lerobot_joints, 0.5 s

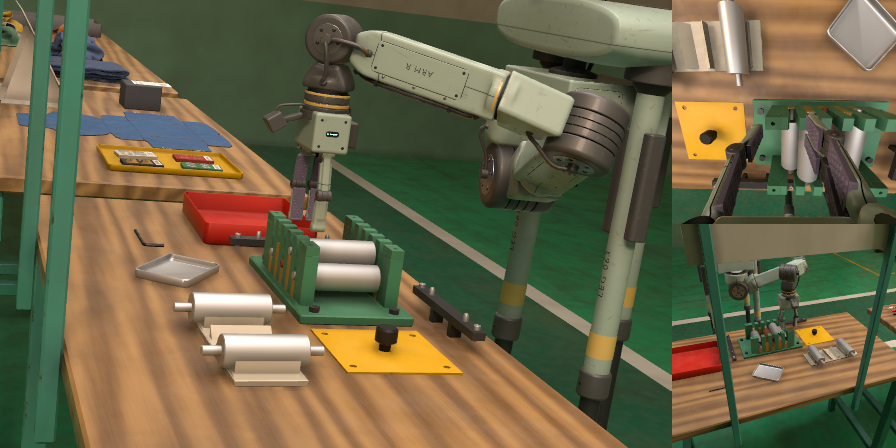R joints -76 108 72 110 67 100 -35, 637 131 141, 1 1 -100, -6 -100 -1, 53. Torso joints 618. Base. Camera 1220 1562 474, -39 -90 -22, -92 37 13
{"j1.pos": -76.3, "j2.pos": 108.1, "j3.pos": 71.6, "j4.pos": 109.8, "j5.pos": 67.4, "j6.pos": 100.1, "j7.pos": -34.9, "grip.pos": 45, "t1.pos": 617.9, "forward.pos": 0.0, "left.pos": 0.0, "turn_left.pos": 0.0}

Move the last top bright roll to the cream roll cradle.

{"j1.pos": -81.5, "j2.pos": 107.1, "j3.pos": 68.8, "j4.pos": 124.8, "j5.pos": 63.9, "j6.pos": 96.8, "j7.pos": -44.4, "grip.pos": 45, "t1.pos": 617.9, "forward.pos": 0.0, "left.pos": -0.1, "turn_left.pos": 0.0}
